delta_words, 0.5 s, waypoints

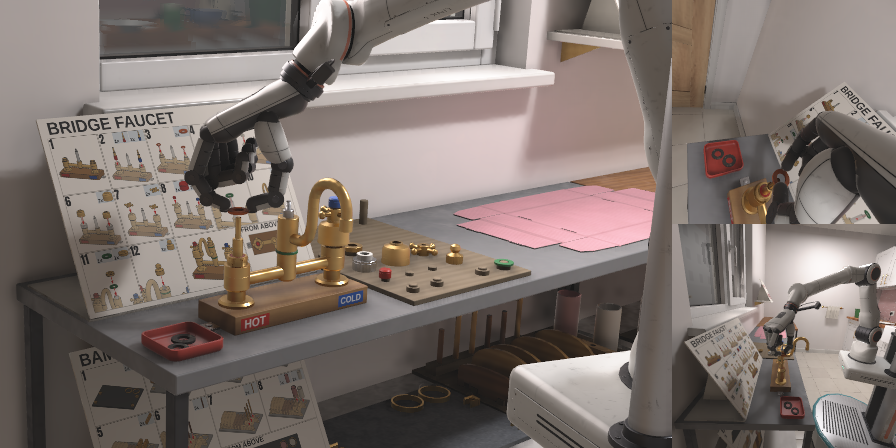R -121 398 1517, -1 100 -10, -100 0 7, 10, tips 25 43 155, 26 85 157, 9 63 94, -15 59 84, -31 57 76. Base. Camera 559, 1 26 97, 100 -4 0

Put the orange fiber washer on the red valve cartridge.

R right 1 down 10 near 1 close 10t501504499i501496498m500500500r500500500l501500501 B500500500
